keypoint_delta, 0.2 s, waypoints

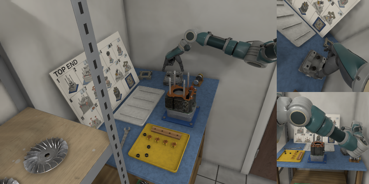R 142 554 1012, 1 100 0, -96 1 28, 68, tips 16 -10 123, 15 102 125, 6 43 74, -10 40 66, -21 39 60. Base. Camera 1443, -6 57 82, 99 10 0

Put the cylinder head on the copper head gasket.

R496520469502501499494499502t500499500i500502499m500500500r500500499l500499499 B500500500
